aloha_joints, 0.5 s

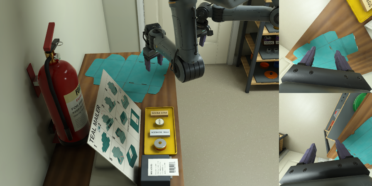R joints -26 9 -16 114 -7 -80 31, 280 -158 150, 11 5 -99, 10 99 6, 64. L joints -20 6 -18 109 -8 -82 21, 310 128 150, 10 -7 -99, 11 99 -6, 64. Torso joints 761. Base. Camera -620 924 1025, 61 -45 -65, -64 -77 -7
[-0.344, 0.102, -0.319, 1.909, -0.136, -1.436, 0.366, 0.68, -0.451, 0.151, -0.282, 1.991, -0.116, -1.396, 0.540, 0.68, 0.761, 0.000, 0.000, 0.000]

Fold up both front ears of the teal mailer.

[-0.345, 0.100, -0.316, 1.909, -0.137, -1.435, 0.364, 0.68, -0.453, 0.149, -0.281, 1.992, -0.117, -1.395, 0.539, 0.68, 0.761, 0.050, -0.073, 0.309]
